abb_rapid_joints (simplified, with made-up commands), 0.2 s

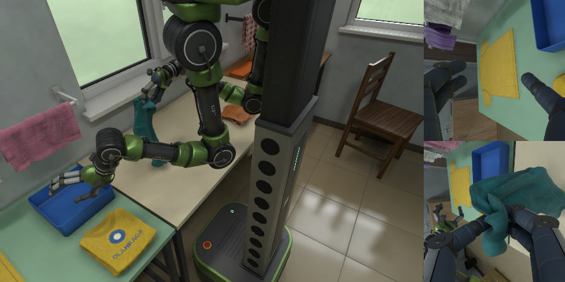R joints -27 -2 126 68 -66 118, 410 139 474, 19 72 -67, 10 -69 -72, 0, tips 0 -8 141, 12 8 144, -12 8 144. L joints 58 -15 134 10 -96 2, 333 561 387, 57 69 -44, -14 -45 -88, 70, tips 0 44 146, 12 -44 147, -12 -43 147. Torso joints 658. Base. Camera -326 715 979, 46 -64 -62, -82 -57 -3
T_ROB_R: MoveAbsJ [-27.0,-1.9,126.3,68.4,-66.0,117.7], v10, fine, tool0;
T_ROB_R: g_MoveTo 0.0;
T_ROB_R: Set_thumb [0.0,-8.0,141.2];
T_ROB_R: Set_index [11.5,8.4,144.2];
T_ROB_R: Set_middle [-11.5,8.5,144.3];
T_ROB_L: MoveAbsJ [58.3,-15.2,134.4,9.9,-95.8,1.6], v10, fine, tool0;
T_ROB_L: g_MoveTo 70.4;
T_ROB_L: Set_thumb [0.0,44.1,145.7];
T_ROB_L: Set_index [11.5,-43.5,146.8];
T_ROB_L: Set_middle [-11.5,-43.3,146.6];
Set_torso [657.5];
Set_base [0.0,0.0,0.0];

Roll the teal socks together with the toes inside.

T_ROB_R: MoveAbsJ [-23.4,-3.7,124.5,71.0,-68.5,113.7], v150, fine, tool0;
T_ROB_R: Set_thumb [0.0,8.9,132.2];
T_ROB_R: Set_index [11.5,-5.3,138.0];
T_ROB_R: Set_middle [-11.5,-5.8,137.8];
T_ROB_L: g_MoveTo 70.0;
T_ROB_L: Set_thumb [0.0,43.9,145.3];
T_ROB_L: Set_index [11.5,-43.8,146.7];
T_ROB_L: Set_middle [-11.5,-43.7,146.6];
